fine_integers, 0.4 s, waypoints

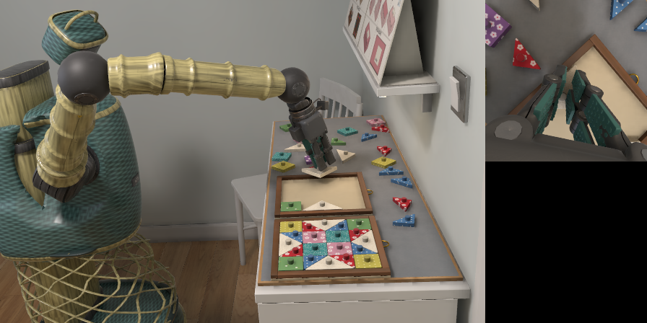R 831 -228 75, 28 21 -94, 60 -80 0, 12. Base. Camera 904 -1588 629, -19 91 -37, 98 17 -9
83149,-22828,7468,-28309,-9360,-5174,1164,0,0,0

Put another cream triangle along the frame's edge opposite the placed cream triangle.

83168,-22847,6168,-28401,-9119,-5193,0,3,0,-1
